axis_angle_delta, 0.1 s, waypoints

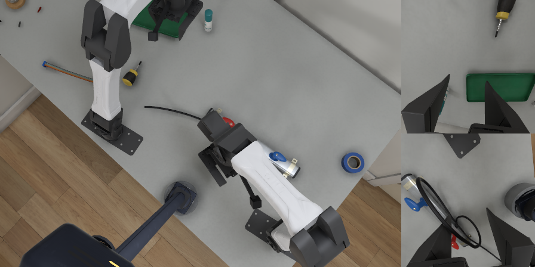R 138 -98 103, 1 -1 -100, -92 40 -1, 75. L 399 293 108, -1 0 -100, 0 100 0, 75. Camera 6 -72 1026, 18 13 -97, 53 -85 -1

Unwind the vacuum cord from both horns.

right position: 2.4 -1.3 2.5; rotation: -0.21 0.05 0.98 2.5
left position: 0.0 0.0 0.0
